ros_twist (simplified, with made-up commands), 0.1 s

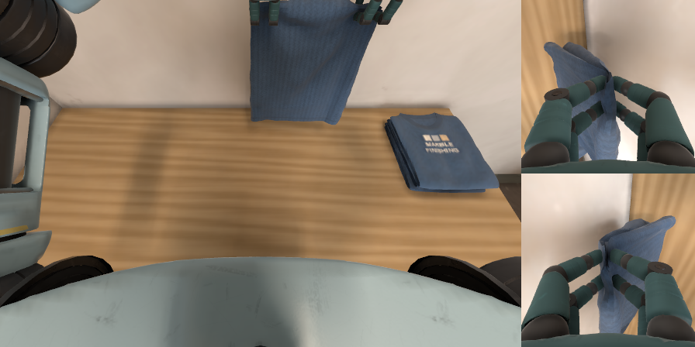R 624 -225 434, 57 -1 -82, -82 0 -57, 3, tips 18 -11 128, 19 8 128, -19 10 129, -19 -8 129. L 624 -4 432, 57 0 -82, 82 0 57, 0, tips 18 8 128, 19 -8 128, -19 -9 128, -19 10 129. Base. Head 0 62. Camera 119 4 635, 47 0 -88, 0 -100 0

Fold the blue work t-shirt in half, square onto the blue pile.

right_twist: {linear: {x: 0.000, y: -0.007, z: -0.001}, angular: {x: 0.00, y: 0.00, z: 0.00}}
right_gripper: {position: 0.000}
right_thumb: {thumb_x: 0.000, thumb_y: 0.000, thumb_z: 0.000}
right_index: {index_x: 0.000, index_y: 0.000, index_z: 0.000}
right_middle: {middle_x: 0.000, middle_y: 0.000, middle_z: 0.000}
right_ring: {ring_x: 0.000, ring_y: 0.000, ring_z: 0.000}
left_twist: {linear: {x: 0.000, y: -0.007, z: 0.000}, angular: {x: 0.00, y: 0.00, z: 0.00}}
left_gripper: {position: 0.000}
left_thumb: {thumb_x: 0.000, thumb_y: 0.000, thumb_z: 0.000}
left_index: {index_x: 0.000, index_y: 0.000, index_z: 0.000}
left_middle: {middle_x: 0.000, middle_y: 0.000, middle_z: 0.000}
left_ring: {ring_x: 0.000, ring_y: 0.000, ring_z: 0.000}
cmd_vel: {linear: {x: 0.000, y: -0.125}, angular: {z: -0.01}}
head: {pan: 0.00, tilt: 0.00}
